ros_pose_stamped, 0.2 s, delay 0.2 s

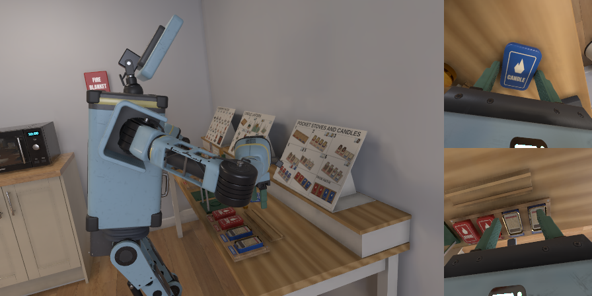R 394 -241 945, 0 0 -100, 0 -100 0, 68. L 335 703 816, 10 9 -99, -69 72 0, 67. Base. Camera -11 -1135 1386, 30 93 -23, 94 -33 -10
right_pose: {position: {x: 0.3938, y: -0.2410, z: 0.9446}, orientation: {x: -1.000, y: 0.000, z: 0.001, w: 0.000}}
right_gripper: {position: 0.0678}
left_pose: {position: {x: 0.3350, y: 0.7032, z: 0.8157}, orientation: {x: -0.371, y: 0.926, z: 0.022, w: 0.062}}
left_gripper: {position: 0.0672}
base: {forward: 0.0000, left: 0.0000, turn_left: 0.000}

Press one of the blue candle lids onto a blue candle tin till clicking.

right_pose: {position: {x: 0.3938, y: -0.2410, z: 0.9445}, orientation: {x: -1.000, y: 0.000, z: 0.000, w: 0.000}}
left_pose: {position: {x: 0.3350, y: 0.7032, z: 0.8159}, orientation: {x: -0.371, y: 0.926, z: 0.023, w: 0.062}}
left_gripper: {position: 0.0488}
base: {forward: 0.0000, left: -0.0001, turn_left: 0.000}
